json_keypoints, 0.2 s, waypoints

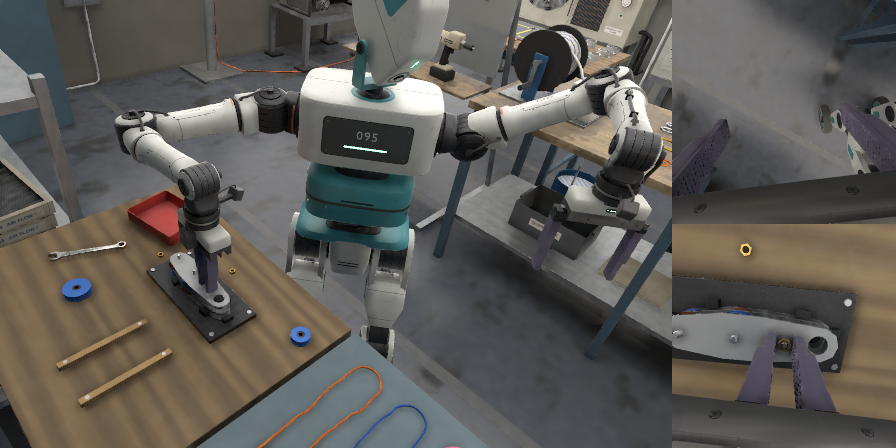R 420 -294 73, 0 0 -100, 68 74 0, 19. L 398 429 242, 0 0 -100, 0 -100 0, 128. Base. Camera 1155 -7 845, -79 -3 -61, -11 99 9
{"right": {"points": [419.6, -293.3, 193.3, 406.4, -308.2, 73.4, 432.8, -279.4, 73.3]}, "left": {"points": [398.3, 428.8, 361.9, 398.6, 354.8, 241.9, 398.4, 502.8, 241.9]}, "base": [0.0, 0.0, 0.000]}

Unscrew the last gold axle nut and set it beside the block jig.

{"right": {"points": [418.8, -293.4, 193.3, 401.2, -300.5, 73.2, 437.8, -287.2, 73.4]}, "left": {"points": [398.4, 428.7, 361.6, 398.6, 354.7, 241.6, 398.4, 502.7, 241.6]}, "base": [0.1, 0.1, 0.000]}
